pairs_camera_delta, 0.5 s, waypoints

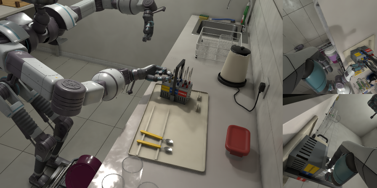R 147 -94 1356, 91 24 -35, 42 -62 66, 6, tips 21 40 153, 24 77 155, 8 55 81. L 36 -377 1568, -17 54 -83, 6 -83 -55, 29, tips 22 -34 153, 30 -82 155, 6 -83 154. Base. Camera 1699, 7 -83 -56

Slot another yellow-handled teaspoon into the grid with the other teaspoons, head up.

R: position x=-26 y=-6 z=-3 rotation rx=+5.3 ry=-6.7 rz=+8.7 grip=-1 thumb thumb_x=+0 thumb_y=-1 thumb_z=+0 index index_x=+0 index_y=+1 index_z=+0 middle middle_x=+0 middle_y=-3 middle_z=+8 | L: grip=+1 thumb thumb_x=+0 thumb_y=+0 thumb_z=+0 index index_x=+0 index_y=+1 index_z=+0 middle middle_x=+0 middle_y=+0 middle_z=+0 | base forward=+0 left=+0 turn_left=+0.0
